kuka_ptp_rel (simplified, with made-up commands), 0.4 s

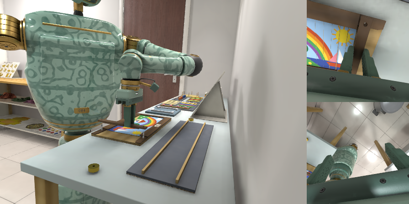R joints 124 52 -93 81 -130 138 158, 529 -355 324, 0 0 -100, 0 -100 0, 110. L joints 83 40 -90 129 108 -109 -16, 361 131 58, 0 0 -100, 64 -77 0, 19. Torso joints 273. Base. Camera 946 -106 240, -86 48 -16, 48 87 5

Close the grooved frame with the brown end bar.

L: PTP_REL {A1 -1.86, A2 -0.04, A3 -0.35, A4 -0.94, A5 -2.46, A6 0.81, A7 -1.15}
L: GRIP(9.0)
